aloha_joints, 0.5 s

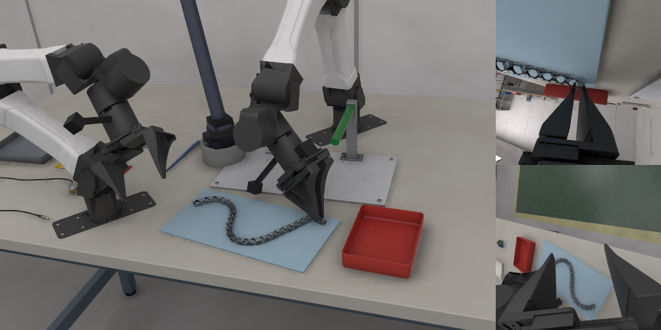R joints 36 -61 146 56 109 -119, 263 -265 1006, 67 9 -74, -36 -83 -43, 75. L joints 59 20 112 31 135 67, 337 21 869, 72 18 -67, -26 97 -1, 9. Camera 1064 -458 1464, -79 38 -48, 48 87 -9
[1.026, 0.341, 1.952, 0.542, 2.357, 1.161, 0.13, 0.625, -1.057, 2.540, 0.980, 1.894, -2.074, 1.00]

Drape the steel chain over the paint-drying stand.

[1.037, 0.325, 1.685, 0.842, 2.364, 1.172, 0.06, 0.625, -1.057, 2.540, 0.980, 1.894, -2.074, 1.00]
